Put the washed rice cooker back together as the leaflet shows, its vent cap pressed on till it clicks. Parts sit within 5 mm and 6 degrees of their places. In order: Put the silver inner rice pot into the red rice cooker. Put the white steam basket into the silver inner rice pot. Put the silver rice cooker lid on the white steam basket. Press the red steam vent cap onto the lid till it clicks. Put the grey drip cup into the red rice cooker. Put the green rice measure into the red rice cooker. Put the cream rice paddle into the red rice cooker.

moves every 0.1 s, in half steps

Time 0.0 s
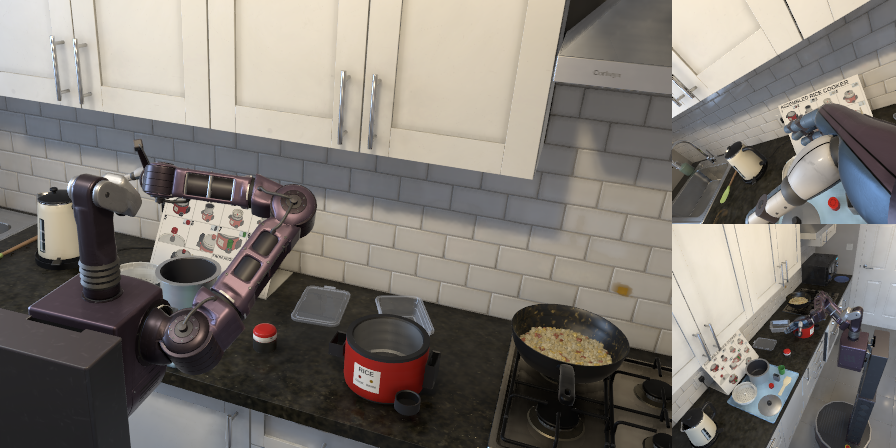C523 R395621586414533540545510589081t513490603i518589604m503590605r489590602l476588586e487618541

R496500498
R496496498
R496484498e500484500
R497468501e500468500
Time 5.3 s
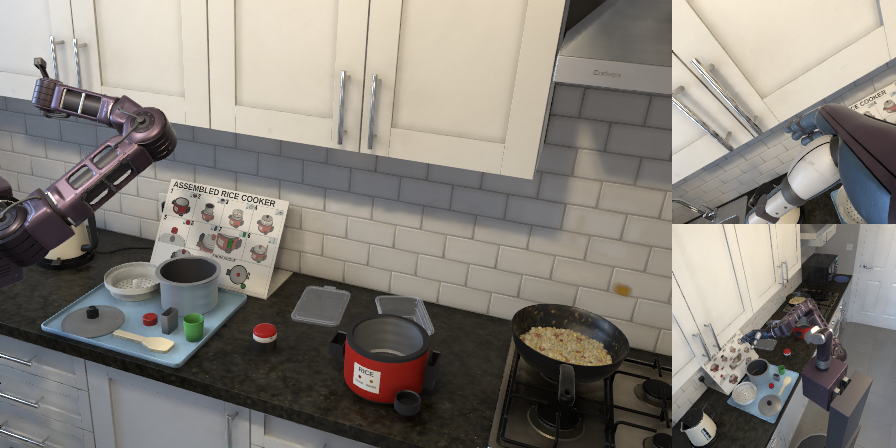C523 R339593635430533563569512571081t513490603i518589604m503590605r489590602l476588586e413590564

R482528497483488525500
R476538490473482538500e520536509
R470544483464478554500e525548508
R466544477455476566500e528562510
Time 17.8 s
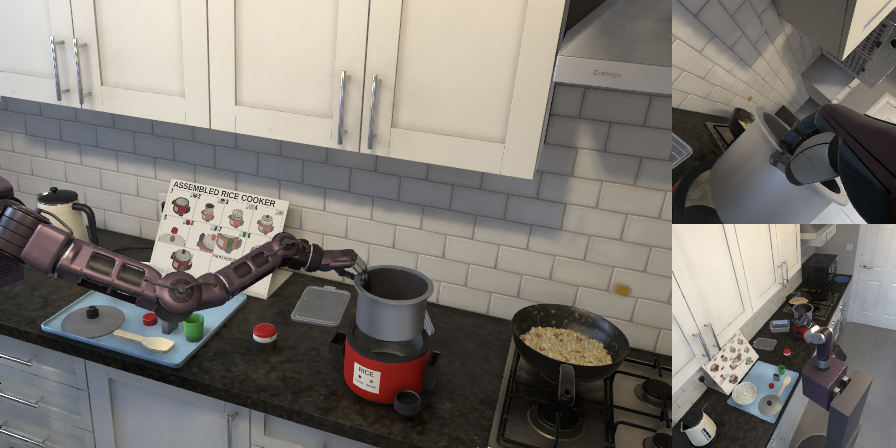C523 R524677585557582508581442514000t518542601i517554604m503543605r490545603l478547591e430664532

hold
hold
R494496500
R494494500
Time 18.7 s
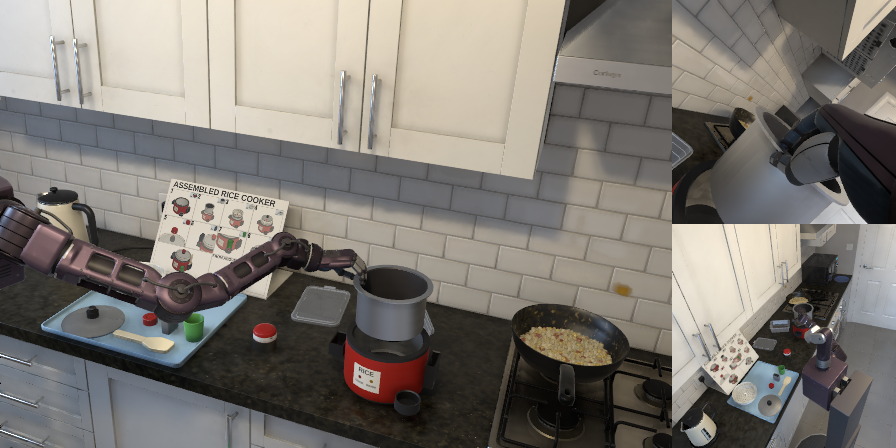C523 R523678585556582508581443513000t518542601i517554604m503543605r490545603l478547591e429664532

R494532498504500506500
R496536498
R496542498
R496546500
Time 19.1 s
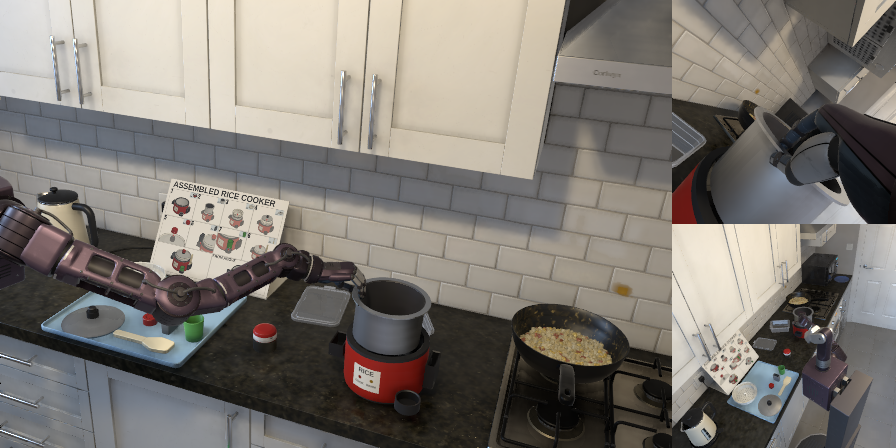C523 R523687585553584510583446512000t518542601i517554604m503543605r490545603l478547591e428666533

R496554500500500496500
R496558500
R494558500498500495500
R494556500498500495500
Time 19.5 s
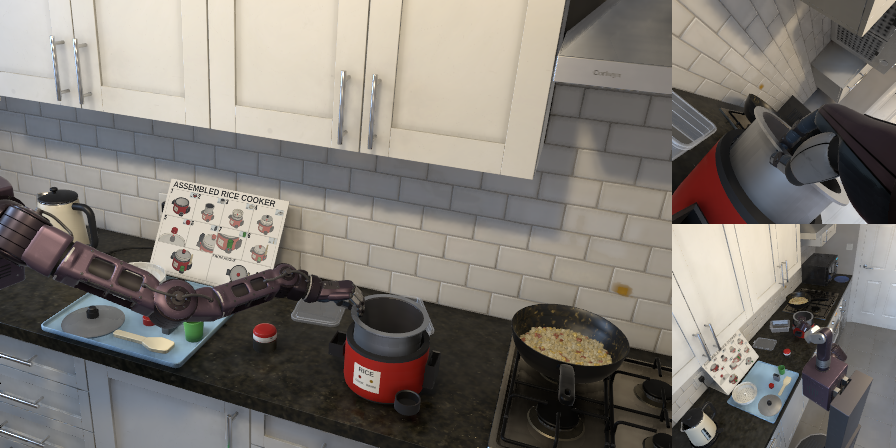C523 R523699585555583510582444512000t518542601i517554604m503543605r490545603l478547591e426670537

R496550498499500493500
R496542498499500493500
R494522500
R494504500
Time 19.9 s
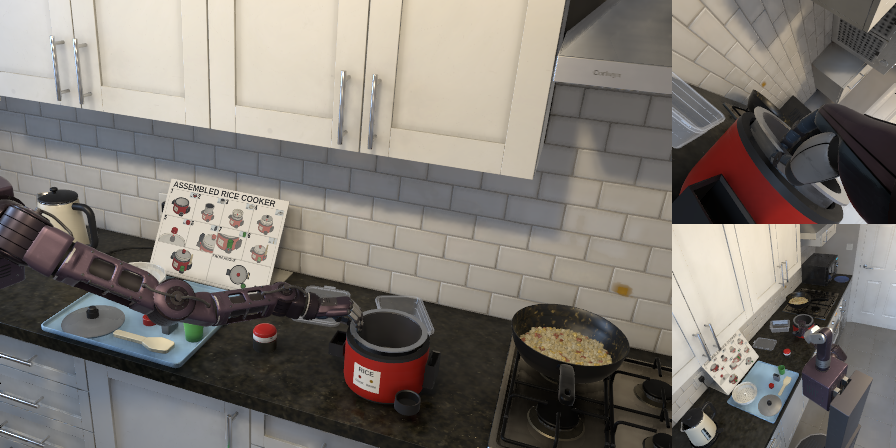C523 R523708585558581509580442513000t518542601i517554604m503543605r490545603l478547591e424672541

hold
hold
R496498498500500500500t497519488i500486494m501486491l501499500
Rt497507497i500495499m501495498l501500500
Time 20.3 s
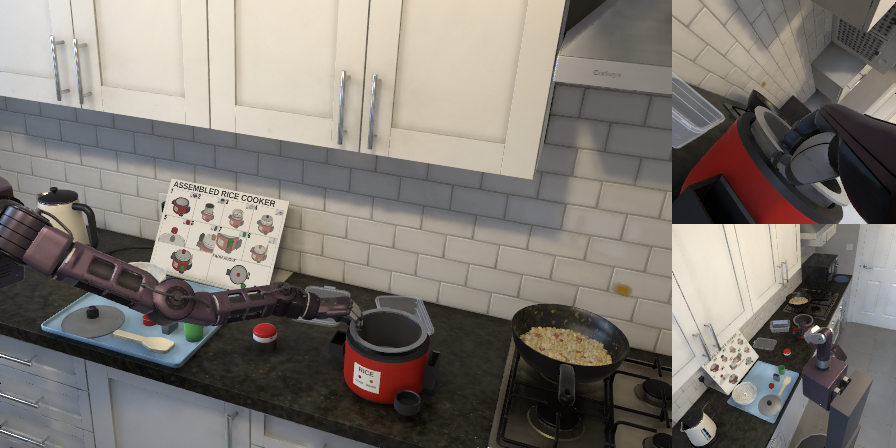C523 R523708585557581509580442513000t518542601i517554604m503543605r490545603l478547591e424672541

R496496500t500499500i500501500m500501500r500501500l500501500
R496494500498500499500t499496500i500503500m499503499r500504500l499502500
R496494500t500495500i500505500m499505499r500506500l499504500
R494492500t497478503i500515500m500519499r500513500l499511501
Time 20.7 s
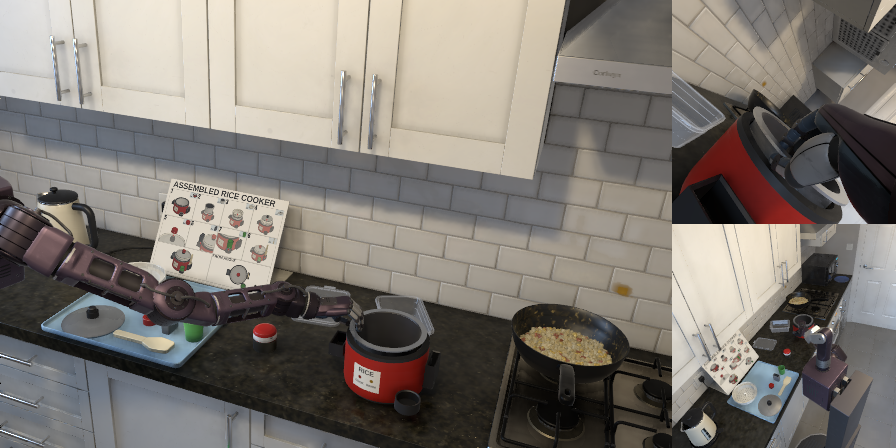C523 R523708585557582509581442513000t518540601i517557605m503547605r490549602l478549591e424672541

R494492500t495473503i501513501m500515500r500510500
R494494500t494470502i501506500r500509500l499510501
R494498500t494472502i501496500r500505500l499507500
R494500500t494473501i500492500e503500488
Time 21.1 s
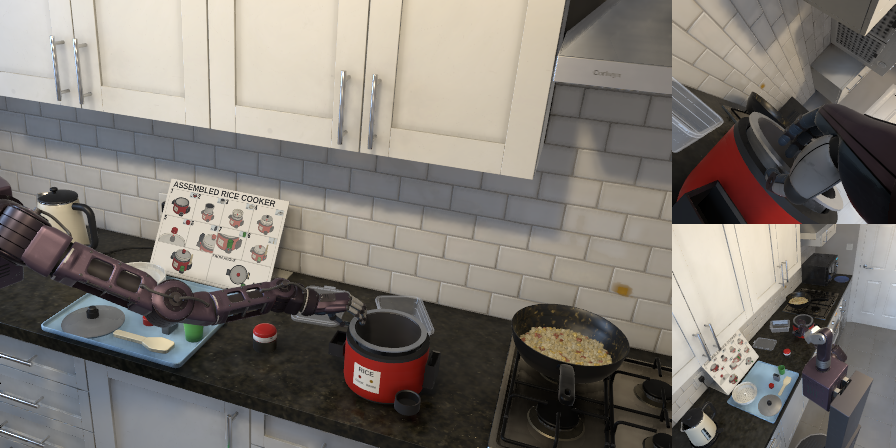C523 R522706585558581509580442513028t514524601i518567605m503561605r490560603l477562592e424672540

R481496503t495475501i500494500
R469490506t496467499i500506500m500509500r500510500l500510500
R467470510t500478498i500520500m500521500r500517501l500518497
R467458512t503487500i500524500m500525501r500526500l500520494
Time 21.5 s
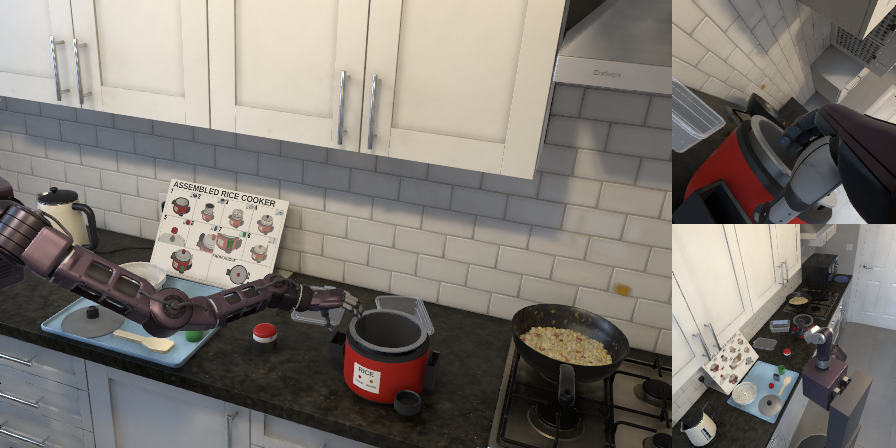C523 R518703587557581509580442513066t510492602i518571606m503570605r489570603l477573592e423675534

R475456507t503497501m500519500l500514494
R488462502i500509498l500508496
R496478500i500503499r500504499
hold
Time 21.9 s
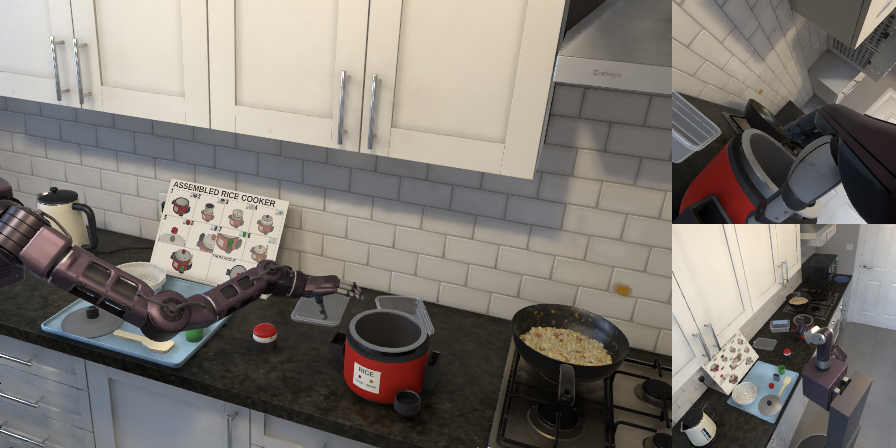C523 R515696588557581509580442513081t512489603i518587605m503589606r489589603l477588586e424674531

hold
hold
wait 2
Ri501500500m501500500r500493501l500499501
Rr500467497l501485506
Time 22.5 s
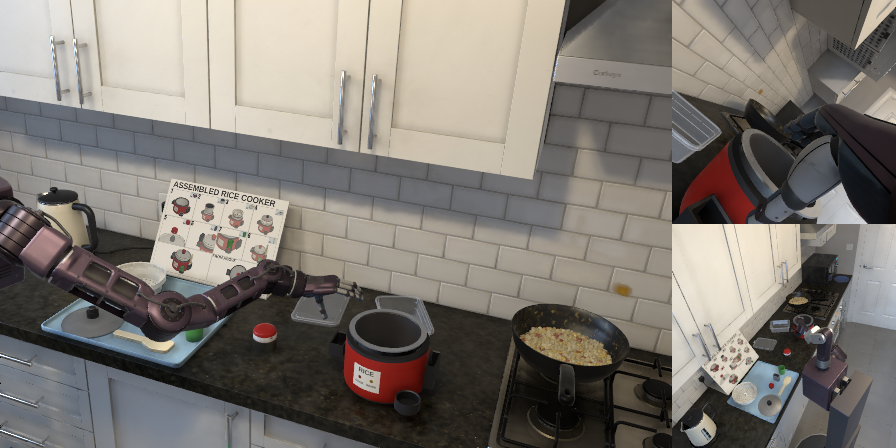C523 R515696588557581509580442513081t513489603i518589604m503589605r489586603l477587586e424674531

Ri502500500m502500500r502447475l504457500
Rr502454458l506447478
Rr503477458l504463460
Rr501496476
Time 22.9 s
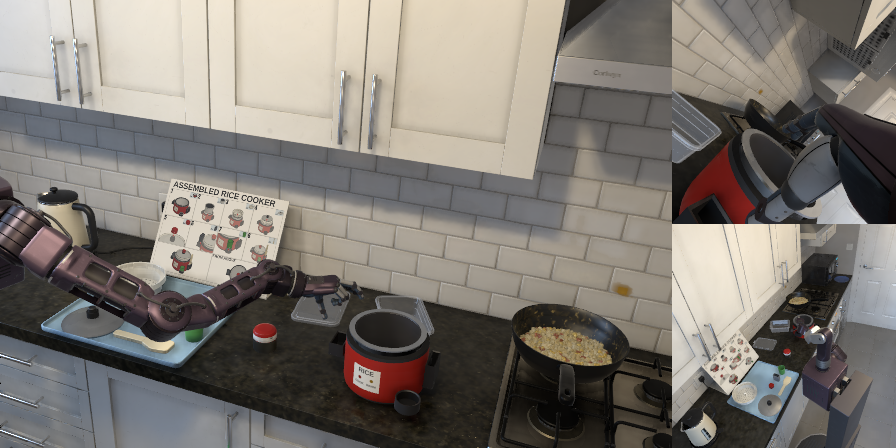C523 R515696588557581509580442513081t513489603i520588605m505589605r492533560l482532560e424674531

hold
Rl500500495
Rr500500499l501500498
hold
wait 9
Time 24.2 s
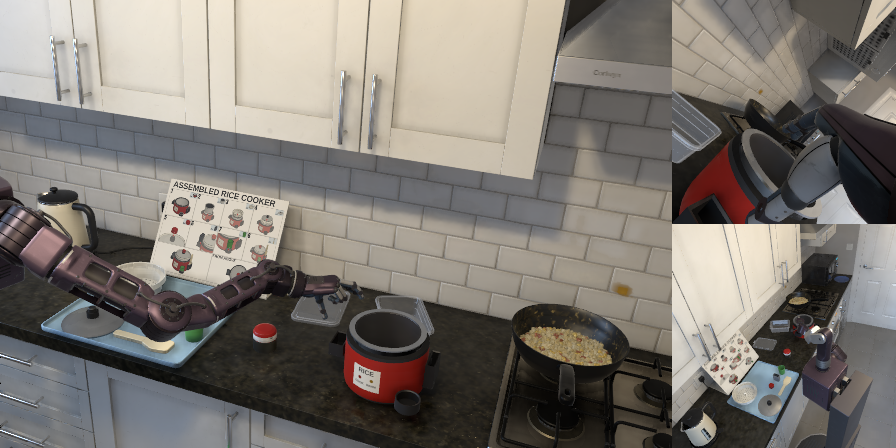C523 R515696588557581509580442513081t513489603i520588605m505589605r492534556l482533551e424674531

R476500510496494498500t500514502i500492501m500492500
R453502524494486498500t500517502i500488501m500488500
R429504535491478496500t500515501i500490500m500489500
R415506542489474495500t500511500m500489500e489514465
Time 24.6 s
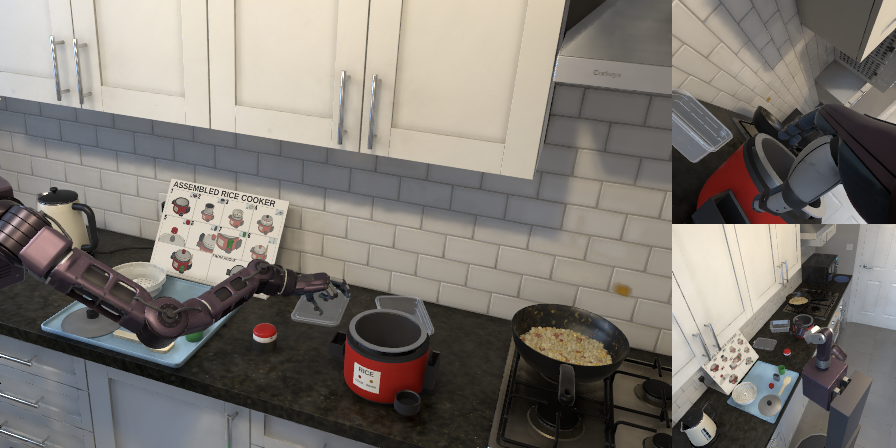C523 R507696592558581511578441523061t513504605i519576607m505579605r492534556l482533551e422677527

R404508548487470495500t500510500i500494499m500488500
R401508549487470495500t500506500i500490500m500488500
R403508550487470495500t500506500i500489500m500495500
R400510551487468495500i500496500m500495500
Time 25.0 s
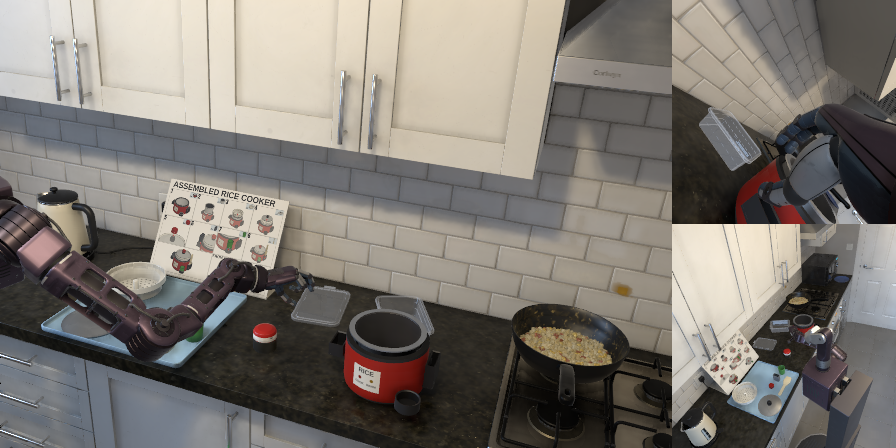C523 R487698602559580515568441544041t513513605i520567606m505566606r492534556l482533551e419680522

R400510551487468495500i500496500e494506493
R403508550487468495500t500504499i500496499m500496499l500500499
R403506550487468495500t501517496i500489498m500491497r500500498l500500498
R402508552487468495500t500501500i500499500m500499500r499500500l500500499
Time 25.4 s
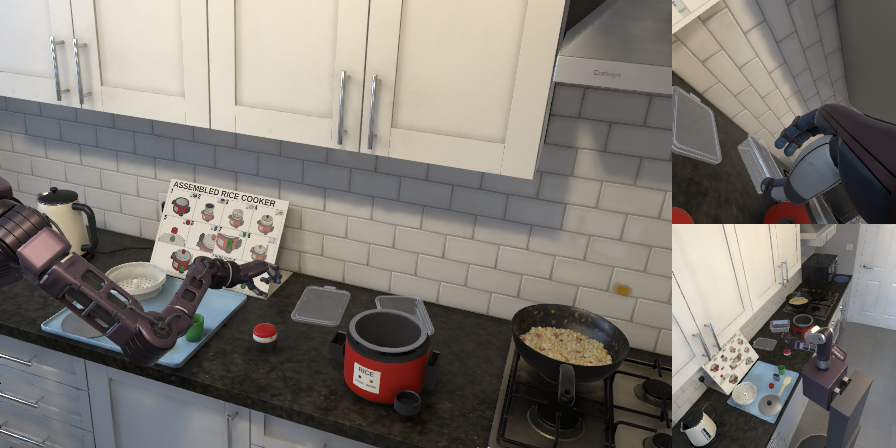C523 R466700613558579521553444563028t513520604i520560605m505561604r492534555l482533550e418682522

R402508552485470494500t500496501m500502501r500500501
R400508551487470495500r500500501l500500501
R403508550487470495500e496504524
R403510550487468495500e498502530
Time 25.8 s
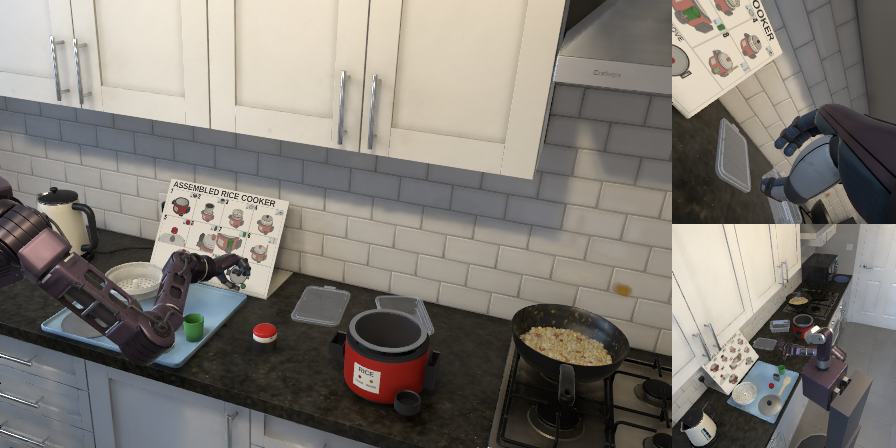C523 R446702624556579526535449578033t513517605i520562605m505563605r492534556l482533550e416684526

R403508550487468495500
R400508551487468495500
R403506550487470495500
R403508550487470495500
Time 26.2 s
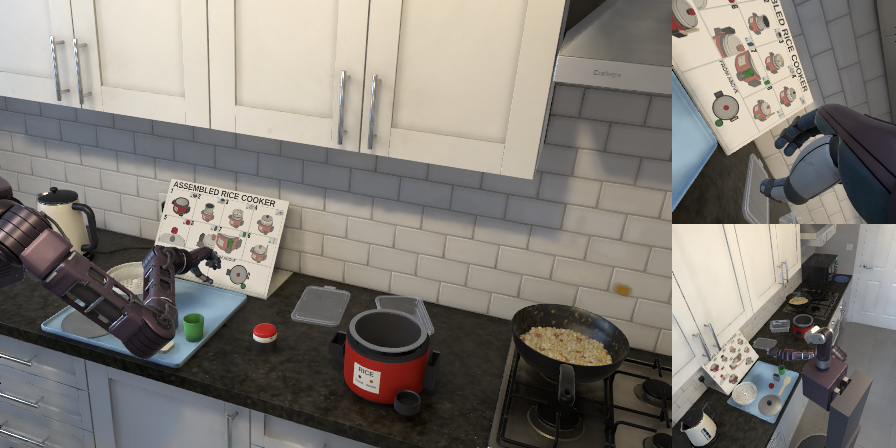C523 R426704635553579531514456589034t513516605i520562605m505563605r492534556l482533550e414686535

R403508550487468495500
R402510552485468494500e489496556
R403510550485468494500e486492559
R405510549486470496500e481494559
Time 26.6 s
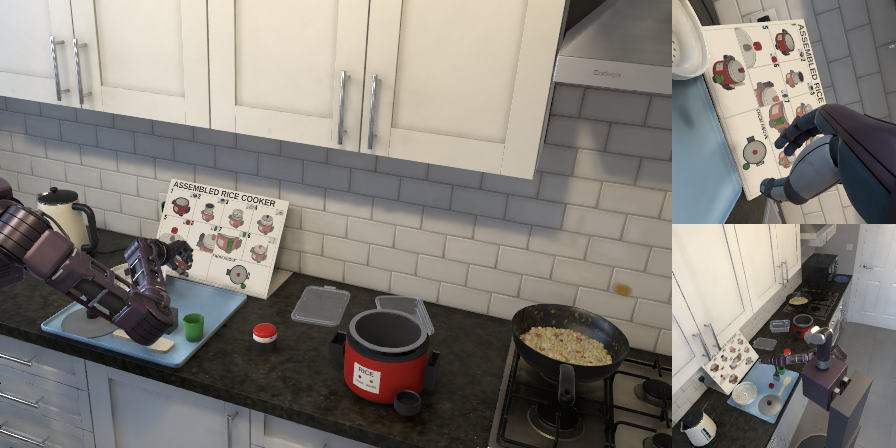C523 R405706646550580534491465593034t513516605i520562605m505563605r492534556l482533550e410686547

R403512550486468496500e478492562
R403512550487468495500e475490563
R405512551487468495500
R403516550485468494500
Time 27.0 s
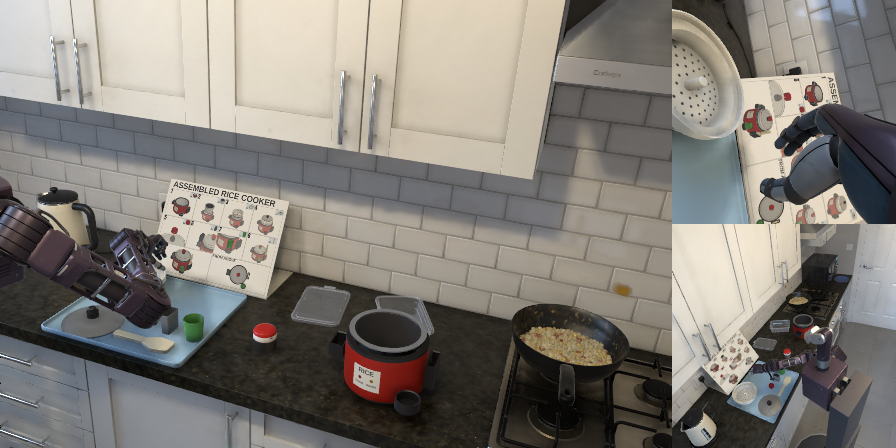C523 R385709656545582537469476592034t513516605i520562605m505563605r492534556l482533550e405684560

R405518551485466494500
R407520550485466494500
R415524547487468495500
R424528542487468495500
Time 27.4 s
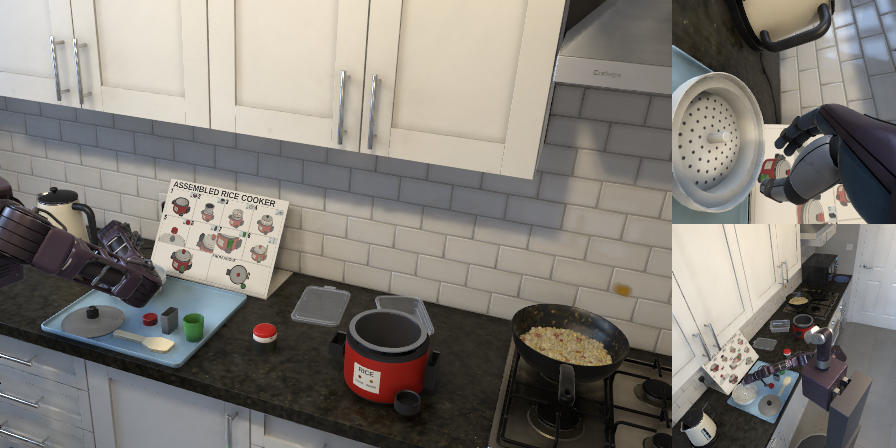C523 R366714667540584538447487584034t513516605i520562605m505563605r492534556l482533550e396680574

R448530530491474496500
R471528518492482499500
R486516507
hold
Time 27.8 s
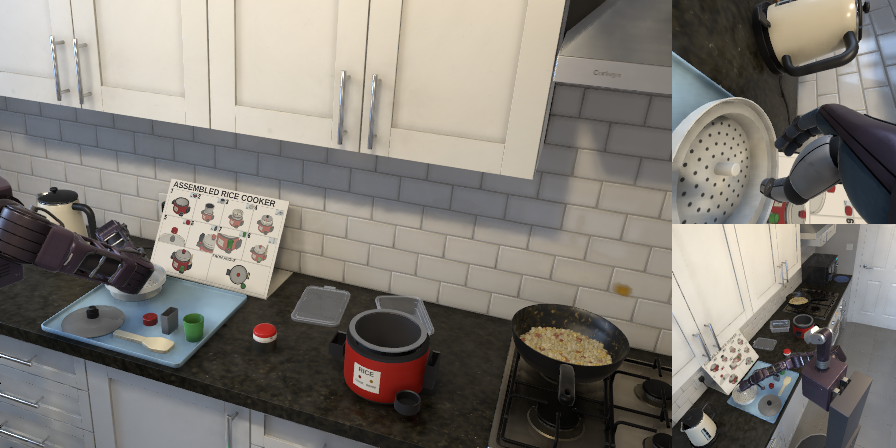C523 R359719672536585538436493576034t513516605i520562605m505563605r492534556l482533550e391677580

hold
hold
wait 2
R501502498
R501504498500498500500
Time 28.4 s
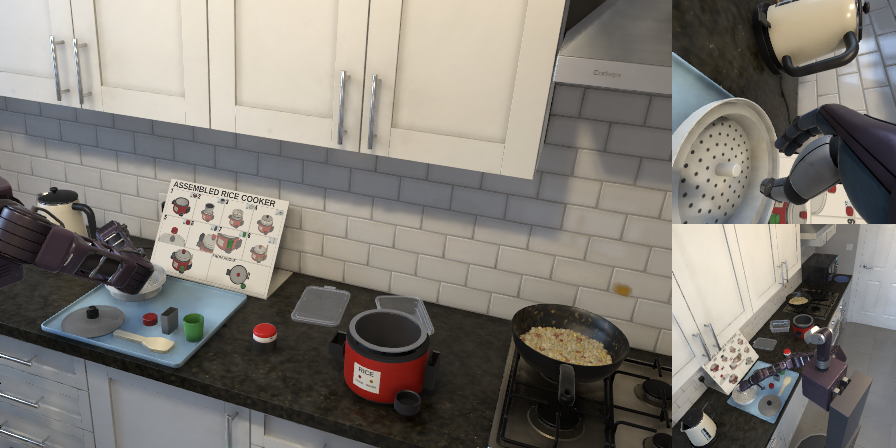C523 R359720672536585538436493576034t513516605i520562606m505563605r492534556l482533550e391677580

hold
hold
hold
R499516502
R502536505501500498500
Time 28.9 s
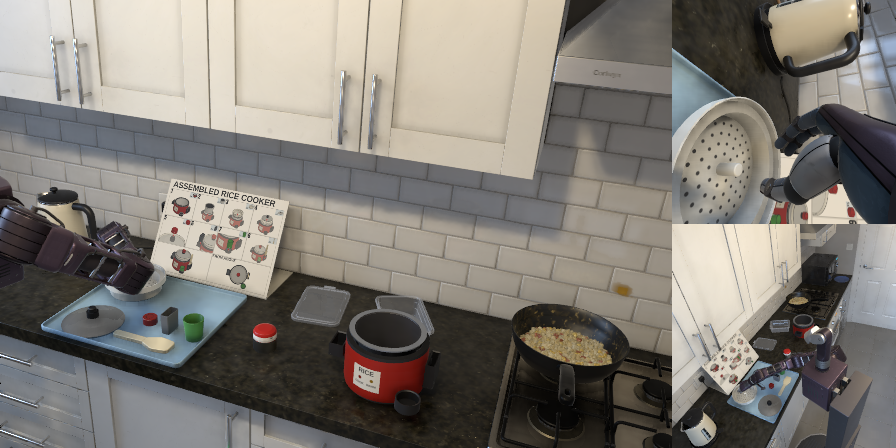C523 R359721672536585538435493576034t513516605i520562605m505563605r492534556l482533550e391677580

R504548506
R505550509t500503500i500499500m500499500
R504544506t500502500m500498500
R502540505t500506500i500495500m500495500e485498509
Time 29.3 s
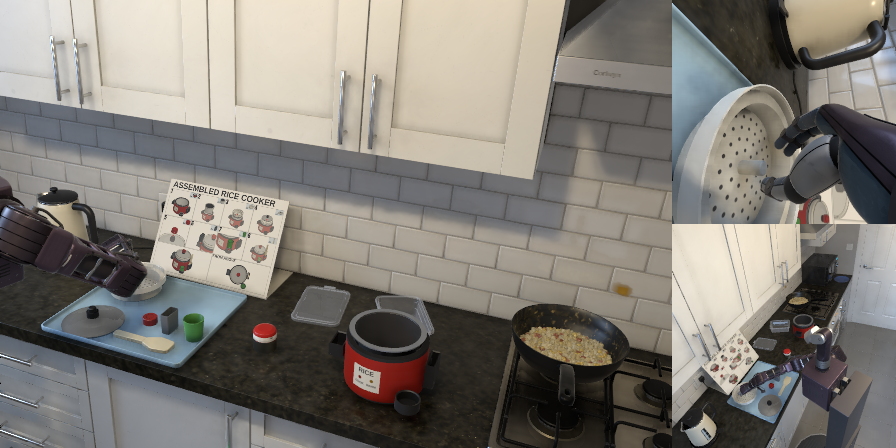C523 R360731674536585538435493576031t513518605i520561605m505562605r492534556l482533550e386680581

R503534503t500502500i500499500m500499500e491490511
R503528503t500507498i500497499m500497499r500500499l500500499e493490512
R501518503t500501500i500499500m500499500r500501500l501500500e494494508
Rt500505499i500497499m500497499r500500499
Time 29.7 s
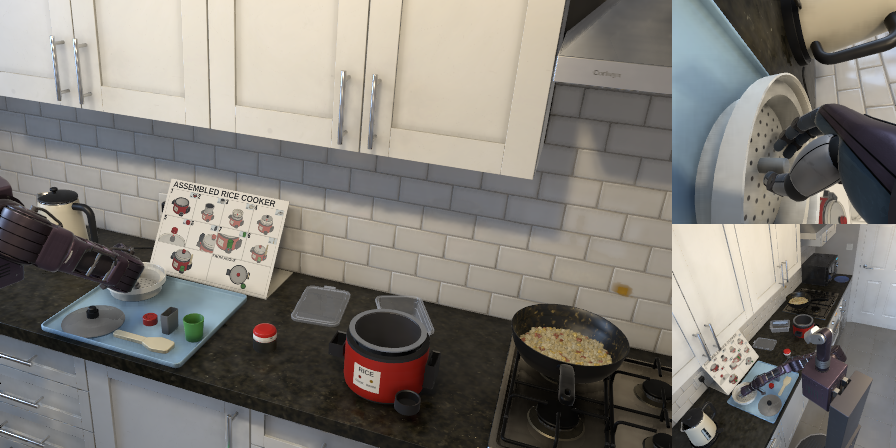C523 R361737675536585539435493576023t513523604i520558605m505558605r492534555l482533550e384678583

Rt500507498i500495499m500496499r500500498l500500498
Rt500506498i500496499m500497499l500500498
Rt500506498i500497499m500497499r500500497
Rt500505499i500498500l501500498
Rm500498500r500500498
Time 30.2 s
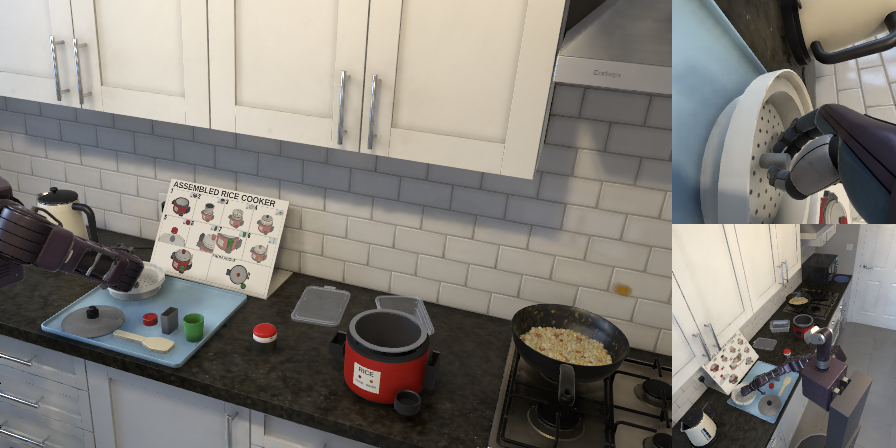C523 R361737675536585539435493576012t513529602i520554604m505554604r492534552l483533547e384678583

Ri500497500r500500498l501500498
Rm500498500r500500498l500500498
Rt501504499i499496499m500497499r500500498
Rt501505499r500500498l500500498
Rr500501498l500501498
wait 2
Ri500496500r499501499l500501500
Ri500496499
Rt501506499
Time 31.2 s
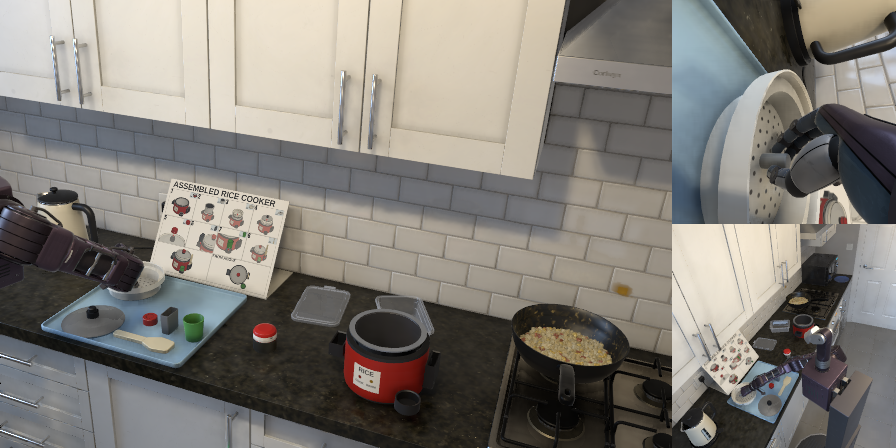C523 R361737675536585539435493576011t513530603i520553605m505553604r491535548l482535543e384678583

R499498497i499495499m500497500r500501499l500501499
R499478497
R501454498500502500500
R523436488500512500500t500508498i500494499m500496499
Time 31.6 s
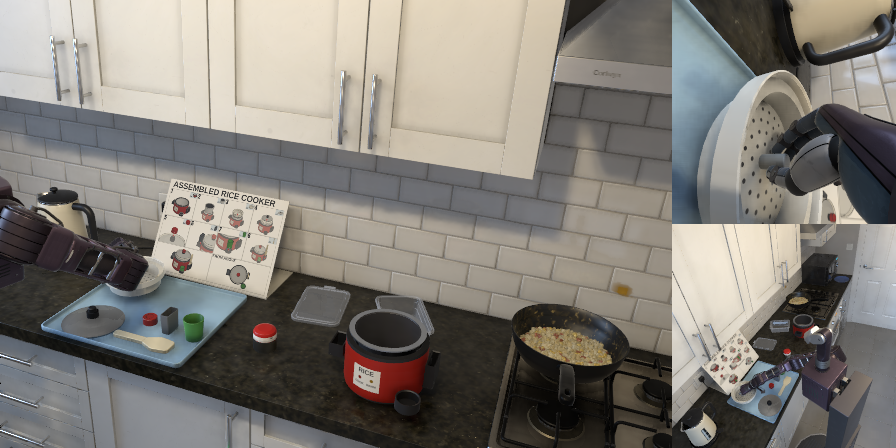C523 R362731674537585538436493577011t513529604i519553605m505552605r491536547l482535542e387677583

R547432470500522500500
R573440457500528500500
R585454449500528500500
R592466446500528500500t501509497i499494498m500496498e566496447
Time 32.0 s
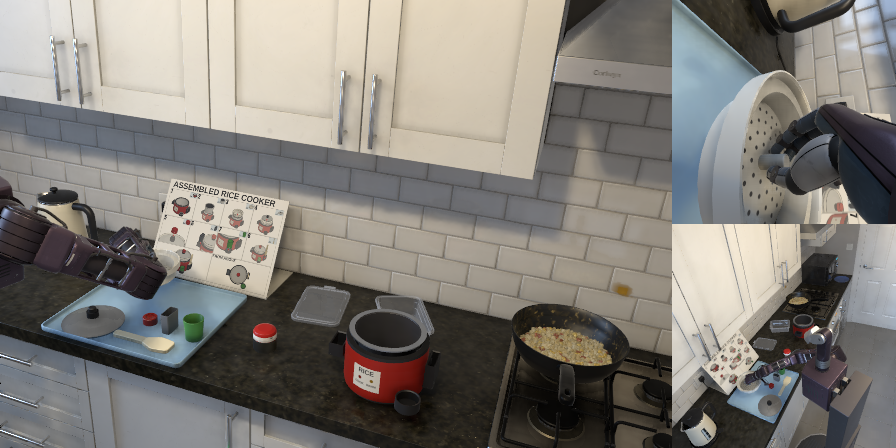C523 R378720665543585530452493587010t513529604i520552606m505552605r491536547l482535542e400677574

R592474446500526500500e561492448
R592476446501526498500
R592478446501526498500
R586482450500524500500
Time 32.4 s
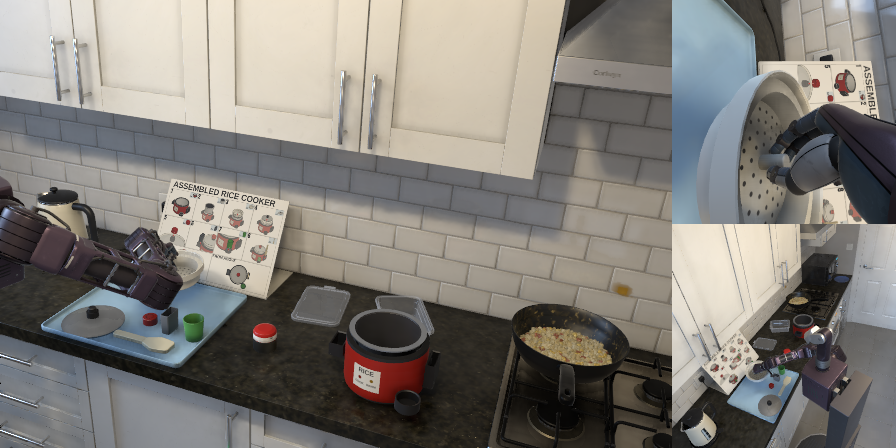C523 R398715653548585522469493595010t513529604i520552605m505552605r491536547l482535542e412675563

R581484452498522499500
R566486461498518499500
R550488469500514500500
R529492482
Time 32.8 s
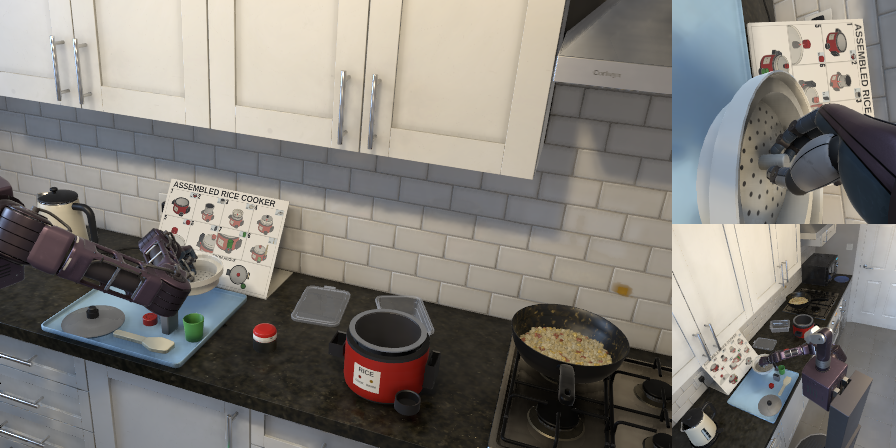C523 R411713645550585516481493598010t513529604i520552605m505552605r491536547l482535542e418674554

hold
hold
hold
hold
hold
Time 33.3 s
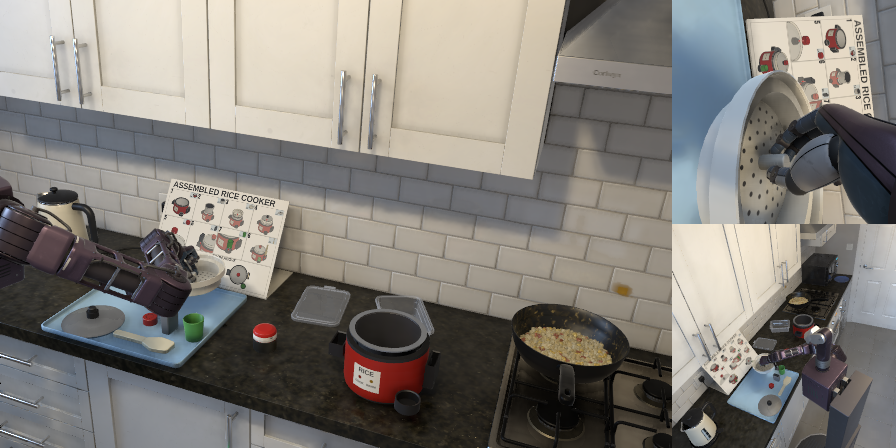C523 R412713645550585516481493598010t513529604i520552605m505552605r491536547l482535542e419673553

Rt502510497m500497499 B502494500
B505482501
R502500496500502500500 B508468501
B511457501
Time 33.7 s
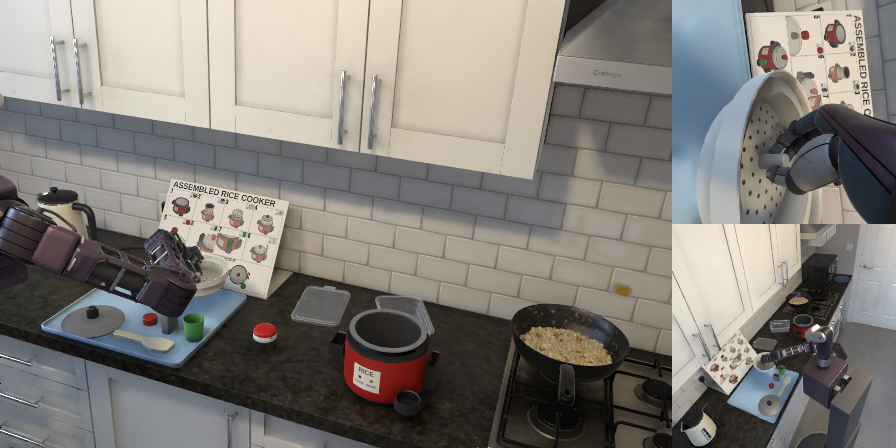C523 R417713643551585515481493598010t513530604i521552605m505552605r491536547l482535542e426673551

B513451502
B513450502
R495498502 B512452501
B511459501
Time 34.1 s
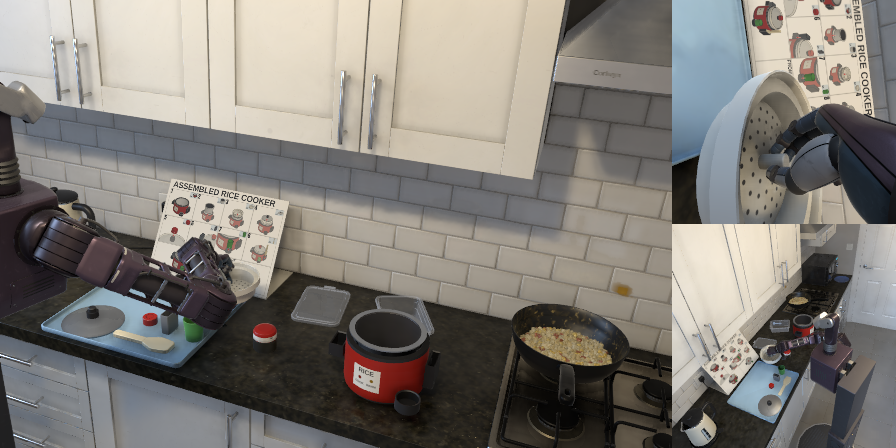C523 R440713635550585516481493598010t513530604i521552605m505552605r491536547l482535542e446674544

B508469501
B504483501
hold
hold
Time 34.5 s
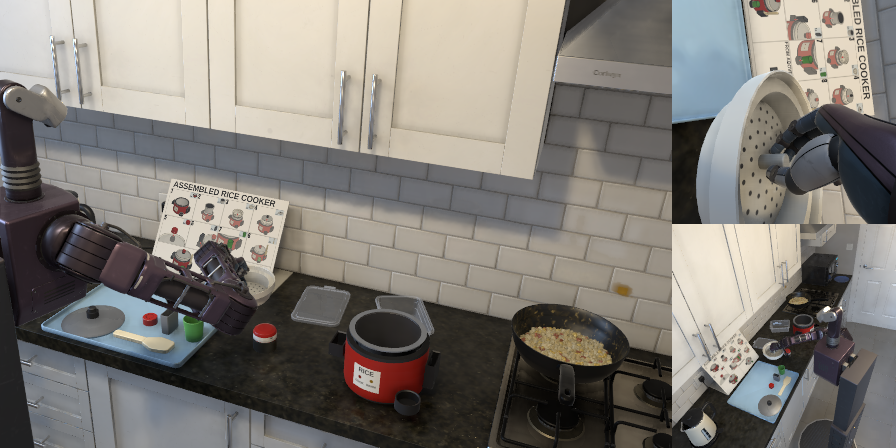C523 R448713632550585516481493598010t513530604i521552605m505552605r491536547l482535542e454674541

hold
hold
hold
hold
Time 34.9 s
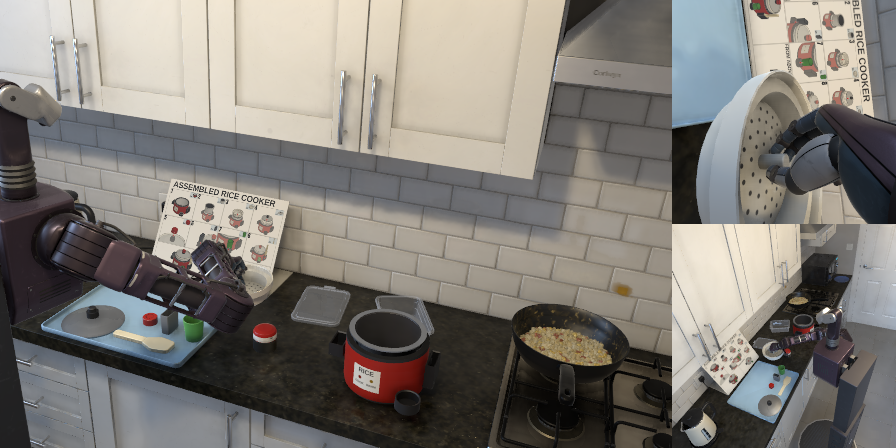C523 R447713633550585516481493598010t513530604i521552605m505552605r491536547l482535542e454674541

hold
hold
hold
hold
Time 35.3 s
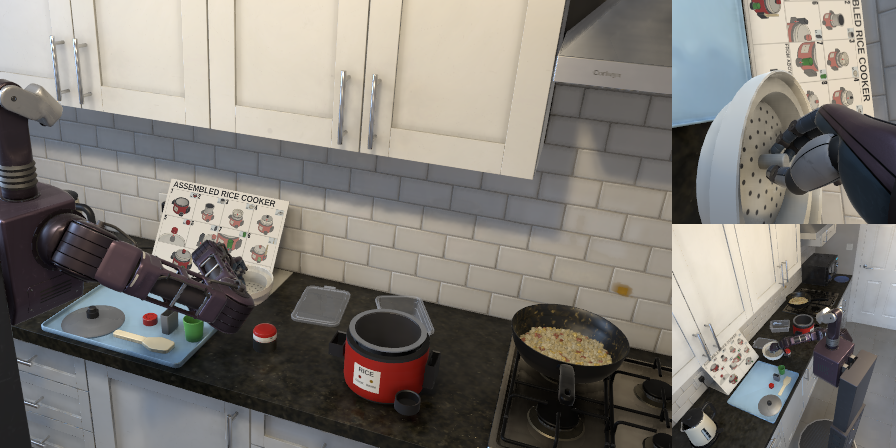C523 R447713633550585516481493598010t513530604i521552605m505552605r491536547l482535542e454674541

R509478493500506500500
R523460486500514500500
R547450472500522500500
R569454460500526500500
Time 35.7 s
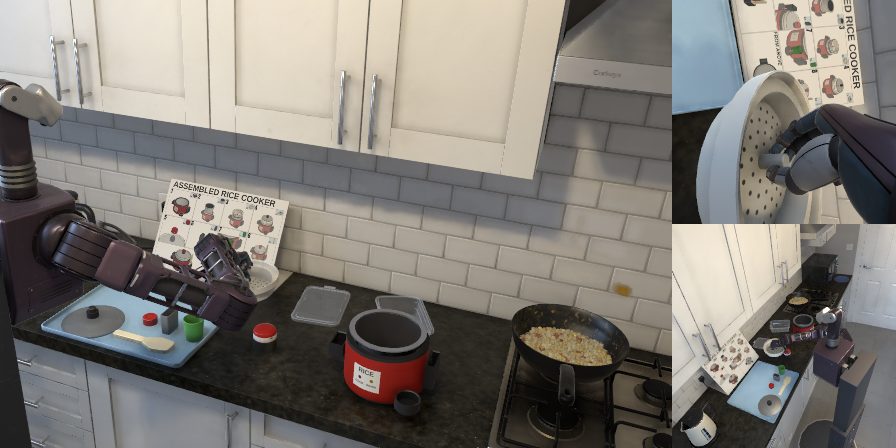C523 R452707630551585511490493599010t513530604i521552605m505552605r491536547l482535542e457671539

R583458453500526500500
R588466450500526500500
R591470449499526497500
R592474447499526497500e525470456
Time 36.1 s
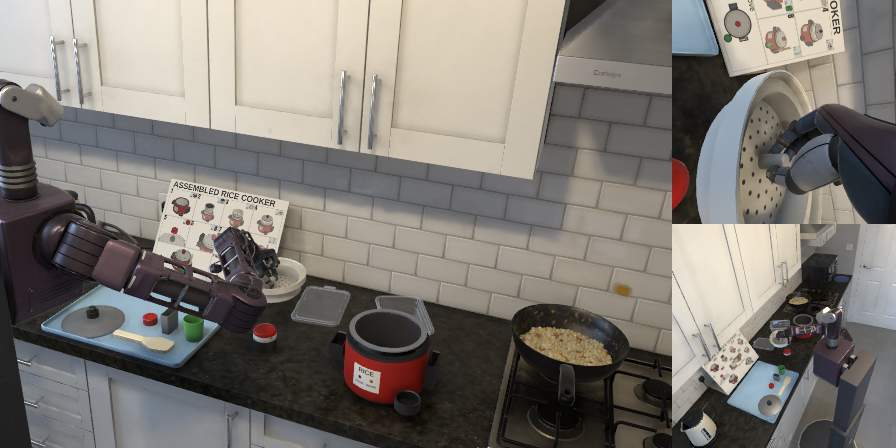C523 R472699619553585501509493599010t514530604i521552605m505552605r491536547l482535542e463666530

R591478449500526500500
R593478448500526500500t502510497i498493498
R591480449500524500500
R593480448499524497500
